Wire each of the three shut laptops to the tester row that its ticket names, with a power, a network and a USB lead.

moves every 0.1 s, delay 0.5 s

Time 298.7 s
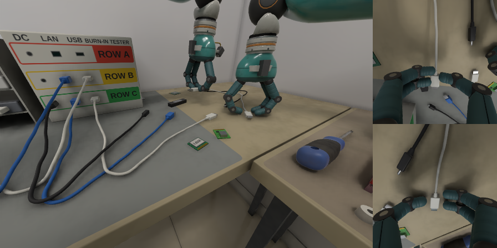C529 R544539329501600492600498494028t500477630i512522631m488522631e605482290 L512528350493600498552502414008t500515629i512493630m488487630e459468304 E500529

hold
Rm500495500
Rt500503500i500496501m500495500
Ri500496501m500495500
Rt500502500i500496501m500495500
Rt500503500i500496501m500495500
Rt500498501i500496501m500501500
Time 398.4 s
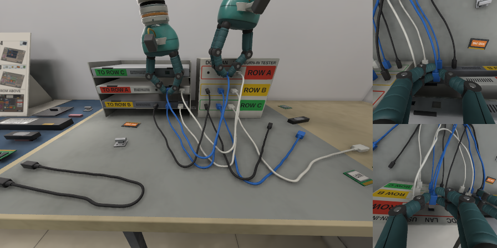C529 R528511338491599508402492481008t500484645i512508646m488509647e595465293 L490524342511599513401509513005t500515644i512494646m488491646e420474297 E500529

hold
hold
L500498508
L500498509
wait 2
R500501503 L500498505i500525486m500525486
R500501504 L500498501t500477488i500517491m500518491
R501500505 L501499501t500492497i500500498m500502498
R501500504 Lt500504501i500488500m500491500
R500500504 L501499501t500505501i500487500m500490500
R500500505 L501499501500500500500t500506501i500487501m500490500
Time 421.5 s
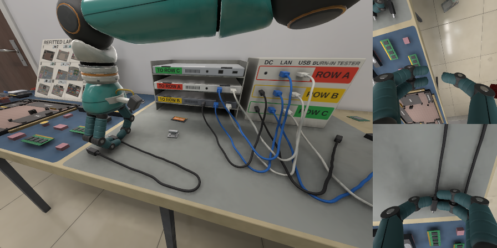C529 R458551314493600501471499404007t500486630i512511631m488510631e535485294 L409523293494600505447501415022t500520629i512481631m488481631e366449234 E500529

R501495500
R501489501 L504500500
R502484502e502487503 L523502503500501500500
R504482503 L543506507500502500500
R511479509 L553507509500502500500e510529550
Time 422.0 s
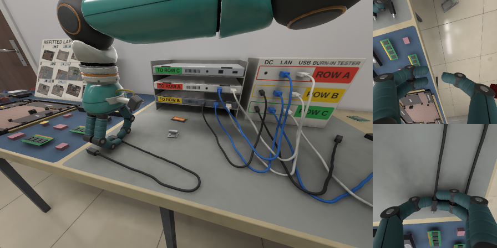C529 R459551314493600501471499404005t500487629i512510630m488510631e535485294 L409523293494600505447501415022t500520629i512481631m488481631e366449234 E500529

R519477514500501500500 L554507509499502500500e518528554
R525475518500504500500 L554506508500502500500
R528478519500509500500 L553509507
R532484522500517499500 L547517506500501500500
R533488524500524499500 L539523506500501500500
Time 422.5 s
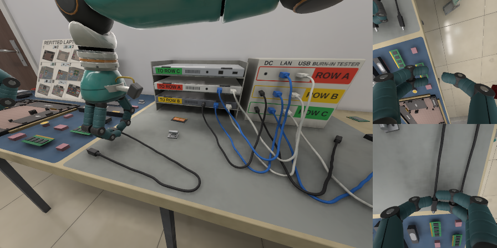C529 R460544315493600501471499404005t500487629i512509630m488510631e536481295 L421525295495600505445501416022t500520629i512481631m488481631e367454242 E500529

R529491520500523500500 L527525504500501500500
R521494514500517500500 L516522502
R510497507500509500500 L507513500
R503499502 L502505500
hold
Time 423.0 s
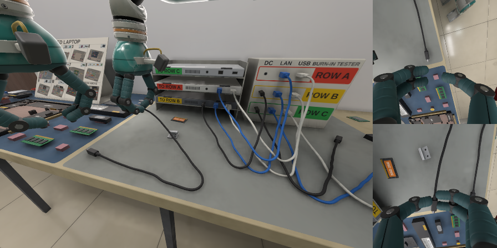C529 R477533327494600503449500414005t500487629i512509630m488510631e551475299 L450532299494600504443500418022t500520629i512481631m488481631e382473272 E500529

hold
hold
hold
hold
hold
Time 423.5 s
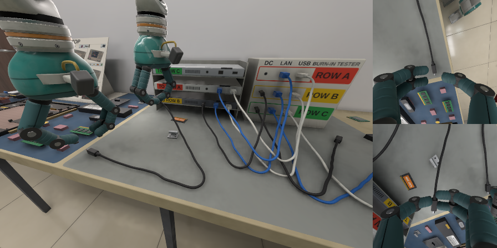C529 R482531330494600504436499423005t500487629i512509630m488510631e555475299 L454538300494600505443501418022t500520629i512481631m488481631e386477276 E500529

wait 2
L499508502500499500500
L499515503500498500500
L499518503500497500500
L500516503
L500514501
L500512500
L500511500
L500510500e500502500
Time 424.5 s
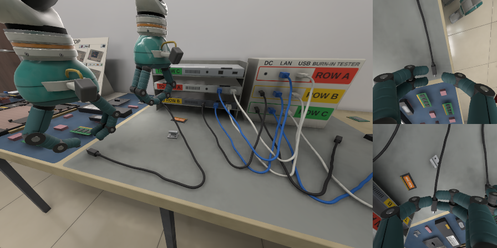C529 R482531330494600504436499423005t500487629i512509630m488510631e555475299 L454542300494600504444500417022t500520629i512481631m488481631e386479276 E500529

L500508500
L499505500
hold
hold
hold
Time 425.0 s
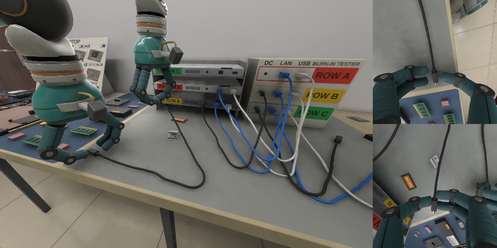C529 R482531330494600504436499423005t500487629i512509630m488510631e555475299 L454549301494600504445500416022t500520629i512481631m488481631e387483275 E500529

hold
hold
hold
Li500499501
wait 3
Lt500495500i500504501m500505500
hold
Li500505500m500505500
Lt500497500i500505500m500505500
Lt500497500i500504500m500505500
Li500504501m500505500
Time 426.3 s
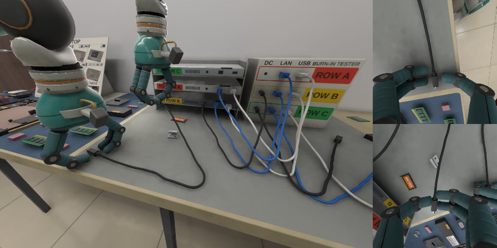C529 R482531330494600504436499423005t500487629i512509630m488510631e555475299 L454551301495600505445501416022t500520629i512481630m488481631e386484275 E500529

Lt500497500i500504501m500505500
Lt500501500i500504501m500501500
Lt500500499i500501500m500501499
Lt500495497i500503498m500505497
Lt500491495i500505497m500508496
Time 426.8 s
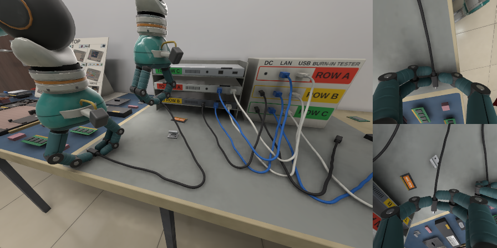C529 R482531330494600504436499423005t500487629i512509630m488510631e555475299 L454551301494600505445501416010t500515629i512487630m488488631e386484275 E500529

Lt500490495i500507497m500509496
Li500507497
hold
Lt500490495
hold
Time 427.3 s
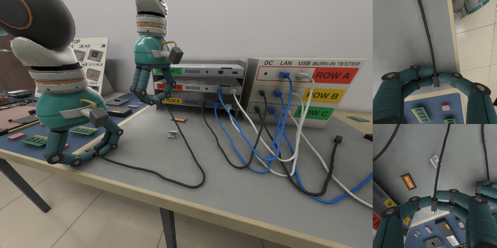C529 R482531330494600504436499423005t500487629i512509630m488510631e555475299 L454551301494600504445501416007t500514629i512490630m488490631e386484275 E500529

hold
hold
hold
L501494500
L501488500
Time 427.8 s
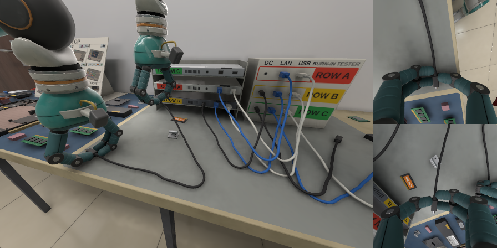C529 R482531330494600504436499423005t500487629i512509630m488510631e555475299 L454551301494600504445501416005t500513629i512491630m488491631e386484275 E500529

R501497500500501500500 L501482501500501500500
R503494499500502500500 L501478501500502500500
R508486497500504500500 L504470501500506500500
R512478494500506500500 L507464502500510500500
R517471492500508500500 L509461503500513500500
R521469490499510500500e522481501 L509460504500515500500
R523467489499511500500 L510461505500516500500
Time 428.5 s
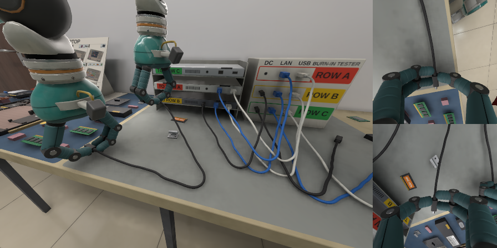C529 R482531330494600504436499423005t500487629i512509630m488510631e555474299 L454547301494600504445501417005t500513630i512491630m488490631e386481276 E500529

R524467488500512499500 L510462506499516500500
R525466488500512499500 L511462506499516500500e510479508
R526467488499512500500 L512463506500517500500
R527469487499513500500 L515463507500519500500
R528472486500515500500 L518464507500522500500
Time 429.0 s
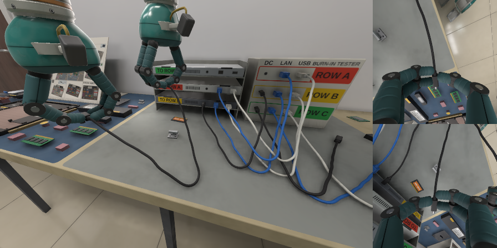C529 R490518327494600505427499432005t500487629i512509630m488510631e564468300 L458528302496600506430501429005t500513630i512491630m488490631e388472278 E500529

R529475486500516500500 L522465508500524500500e520479512
R531476486499516499500e528479489 L524465509500526500500e522474511
R531479488499516499500e528475486 L526468512500527500500e523473510
R529482492500515500500e526481486 L527473514500527500500e525477510
R524486496500512500500 L523480514501523500500e521485508
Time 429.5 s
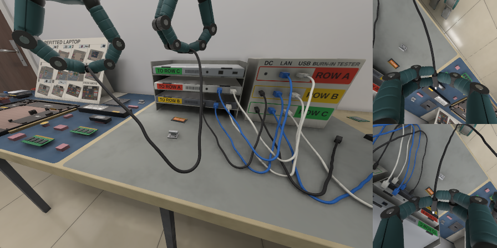C529 R503501320496600506413499450005t500487629i512509630m488510631e577459298 L464508305497600507411501454005t500513630i512491630m488490631e394463283 E500529

R517491499499508500500 L516487511500517500500
R508496500 L508494507500509500500
hold
R499500500500500499500 L500500500
hold
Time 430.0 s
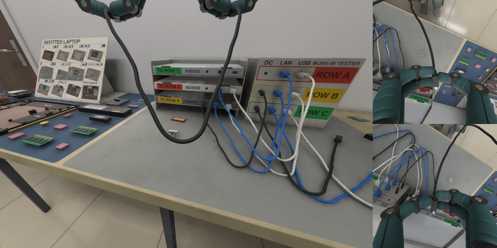C529 R519489314498600508403499477005t500487629i512509630m488510631e591448292 L477490311501600507400501500005t500512630i512491630m488490631e406450289 E500529

R500500500
hold
hold
B500499496
B502497484
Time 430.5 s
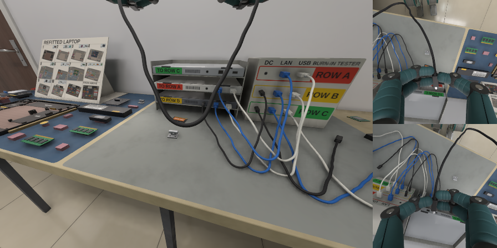C529 R524487313498600507401499485005t500487629i512509630m488510631e595447290 L481487314501600507401500517005t500512630i512491630m488490631e411449291 E500529

B504494466
B505491449
L502500501500500500500 B506489440
L501500500 B506488440
B506489446
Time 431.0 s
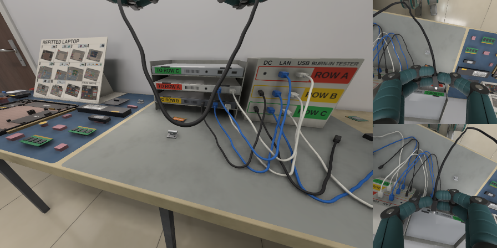C529 R524487313499600507401500485005t500487629i512509630m488510631e594447290 L481486314502600507401501516005t500512630i512491630m488490631e410449291 E500529

B504493460
B502496478
hold
hold
hold
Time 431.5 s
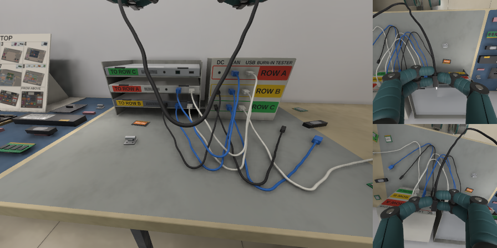C529 R524487313499600507401500485005t500487629i512509630m488510631e592447291 L481487314502600507401501516005t500512630i512491630m488490631e408449289 E500529

hold
hold
hold
hold
hold
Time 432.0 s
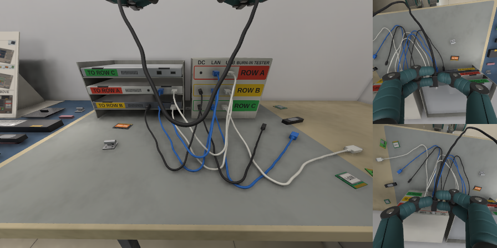C529 R524487313499600507401500484005t500487629i512509630m488510631e595447290 L481487314502600507401501516005t500512630i512491630m488490631e411449291 E500529

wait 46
R489514506501501491500e477493508 L493514506500498493500
R479529513501502481500e452485514 L486529512499496485500
R474535516502502477500e439487515 L480538516499496482500
R476533516502502480500e441490510 L482538516500497483500t500490494i500507497m500510495
R485530513502502486500e455497506 L490543512500498488500
R493524512502501492500e472504504 L496545511500498493500
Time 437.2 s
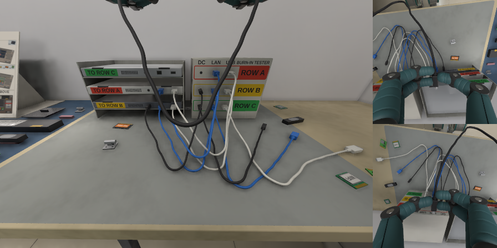C529 R524487313499600507401500485005t500487629i512509630m488510631e595447290 L481487314502600507401501516005t500512630i512491630m488490631e411449291 E500529

R498521511e487509504 L498546511
R499520511500500499500 L499543511
R500518513500500500500 L500533512
R500515513 L500521513
R500513511 L500515511
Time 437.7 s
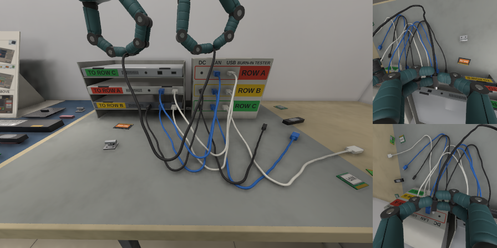C529 R514503321532594509406533489005t500487629i512509630m488510631e568442296 L475506321528596506404527510004t500513630i512491630m488491631e394464283 E500529

R500510508 L500510508
L500505504
R500501501 L500501501501500500500
hold
hold
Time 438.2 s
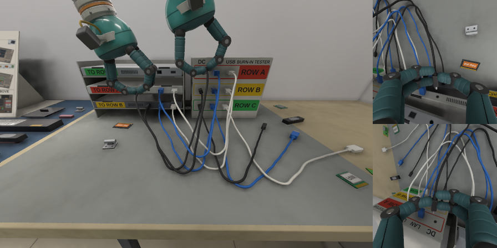C529 R513513327535593509407536489005t500487629i512509630m488510631e563447298 L474525327530595506405530509004t500513630i512491630m488491631e394474283 E500529

hold
hold
hold
hold
hold
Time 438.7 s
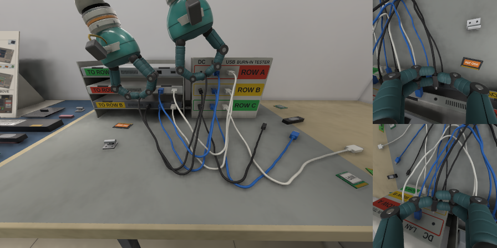C529 R513515330535593509407536489005t500487629i512509630m488510631e562449298 L474527330530595507405530509004t500513630i512491630m488491631e395476284 E500529

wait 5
R500500505t500511493i500492496m500489494 L500500505499501500500t500488492i500509495m500512493
R499500510t500515490i500489494m500486492 L501500510499502500500t500484489i500512493m500515491
R498501512t500516490 L501500512499502500500
R499501511t500516489i500489494 L501501511t500483489i500512493
R500500509t500516489m500485492 L501501510m500516491
R500500507t500516489m500485491 L500500508
R499500504
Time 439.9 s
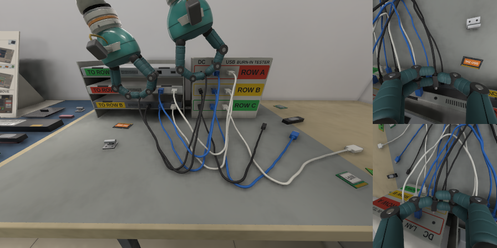C529 R513515331535593509407536489005t500487629i512509629m488510631e562449298 L474527331530595506405530510004t500513630i512492630m488491631e395476284 E500529

hold
hold
hold
L501499502498497500500
L501499503497493500500
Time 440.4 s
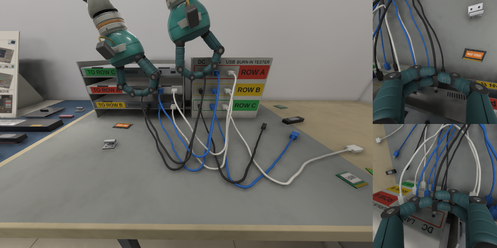C529 R513515336535593509407536489004t500488630i512508629m488510631e559451298 L475527336531595505405530511004t500512630i512492630m488490632e398476286 E500529

L501500503
L500500504
L500500504
L500499505
R501500501 L500499506
L500499506
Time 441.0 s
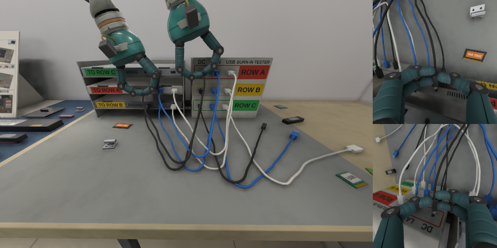C529 R513515336535593509407536489004t500488630i512508629m488510631e559451298 L475527337530595504405530506004t500512630i512492630m488490632e399476287 E500529

L500499506
hold
hold
hold
hold
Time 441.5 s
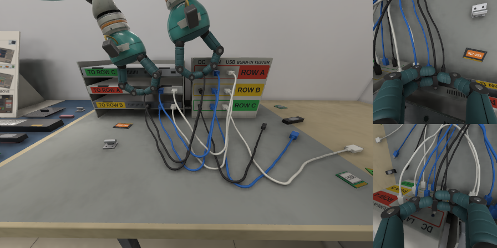C529 R513515336535593509407536489004t500488630i512508629m488510631e559451299 L475527338530595504405530505004t500512630i512492630m488491632e401476288 E500529

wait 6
Lt500481486i500514492m500518489
Lt500479484i500515490m500519487
L500500505
L499499507i500516490m500520487
L499499508
L499499509
L499499509
hold
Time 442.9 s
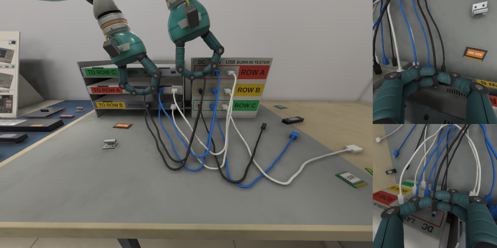C529 R513515336535593509407536489004t500488630i512508629m488510631e559451299 L475527339530595504405530505004t500512630i512492630m488491632e401476288 E500529

hold
L500499506
hold
L500499507
L500499508
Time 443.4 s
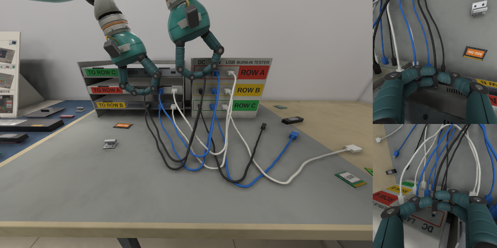C529 R513515336535593509407536489004t500488630i512508629m488510631e559451299 L475527340530595504405530505003t500512630i512493630m488491632e401477288 E500529

L500500509
L501500510
hold
L500499510
hold
L499498510
